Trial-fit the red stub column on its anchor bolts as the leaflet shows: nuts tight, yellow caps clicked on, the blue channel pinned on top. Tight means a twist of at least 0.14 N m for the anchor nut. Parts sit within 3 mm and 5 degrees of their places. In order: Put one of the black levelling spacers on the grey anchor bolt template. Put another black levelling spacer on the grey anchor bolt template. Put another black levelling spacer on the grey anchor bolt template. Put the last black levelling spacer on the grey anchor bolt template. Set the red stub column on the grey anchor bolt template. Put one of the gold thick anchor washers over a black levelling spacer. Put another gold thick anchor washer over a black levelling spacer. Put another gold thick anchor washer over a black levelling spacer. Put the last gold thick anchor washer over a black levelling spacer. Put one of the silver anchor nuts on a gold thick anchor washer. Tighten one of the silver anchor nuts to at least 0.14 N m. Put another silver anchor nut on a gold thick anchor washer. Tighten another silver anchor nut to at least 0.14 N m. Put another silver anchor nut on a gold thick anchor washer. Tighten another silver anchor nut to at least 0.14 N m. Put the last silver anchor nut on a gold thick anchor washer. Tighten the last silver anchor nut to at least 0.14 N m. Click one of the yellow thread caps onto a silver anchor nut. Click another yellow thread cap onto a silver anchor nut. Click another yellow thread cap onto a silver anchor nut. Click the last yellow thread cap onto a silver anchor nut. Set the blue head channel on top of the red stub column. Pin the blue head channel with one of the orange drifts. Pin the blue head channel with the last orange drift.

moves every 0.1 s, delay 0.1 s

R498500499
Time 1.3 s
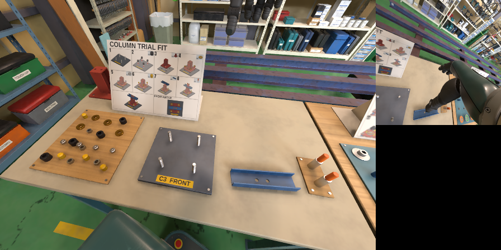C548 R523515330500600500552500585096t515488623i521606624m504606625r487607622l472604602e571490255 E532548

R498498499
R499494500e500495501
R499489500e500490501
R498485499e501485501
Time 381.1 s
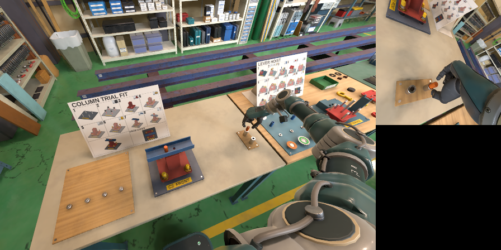C549 R582651378500600500403500525017t515524624i515569625m507543574r490540566l479539560e598580298 E480549

hold
hold
hold
Rt500505500i500495500
hold
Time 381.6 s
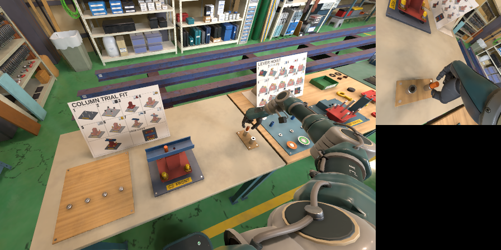C549 R582652378500600500403500525017t515524624i515569625m507543574r490540566l479539560e598580298 E480549

Ri500495500
R499499498t500504500i500495500
Ri500495500
Rt500503500i500494500
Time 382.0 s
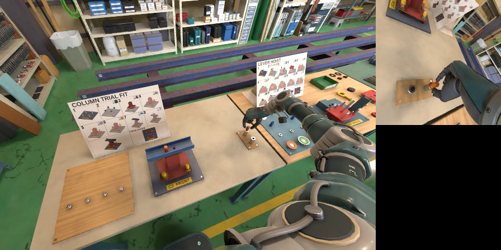C549 R582652378500600500403500525009t515529624i515563626m507543574r490540566l479539560e598580298 E480549

Rt500503500i501494500
Rt500501500i500499499
Rt500506498i501493497l500500499
Rt501512496i502487495m500500497r500500497l500500497
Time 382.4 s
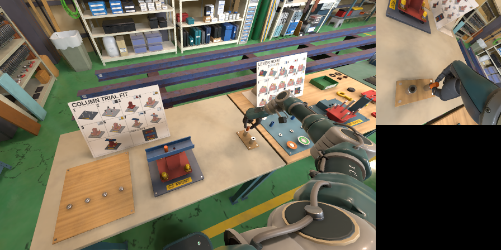C549 R582652378500600500403500525005t515531625i516559626m507543574r490540566l479539560e598580298 E480549

Rt502517494i503483494
Rm500500497r500500497l501500497
Rm500500497r500500497l501501497
Rm500500497
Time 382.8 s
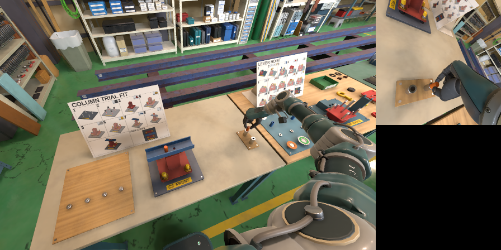C549 R582652378500600500403500525003t515533624i516558625m507543571r490540563l479539557e598580298 E480549

Rm500500497r500500497l500500498
Rt502515495m500500497r500500497l500500498
hold
R499494498m500500497r500501498l500501498
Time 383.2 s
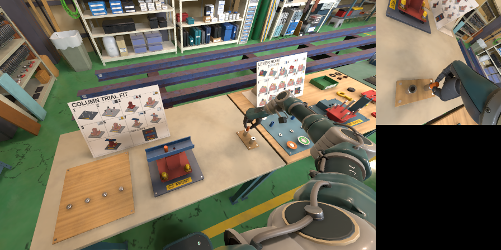C549 R582652378500600500403500525003t515533624i516558625m507543567r490540559l479540554e598580298 E480549

R500487498
R500478498
R499469498m500501498r499501499l500501499
R494462496500499500500e509482496
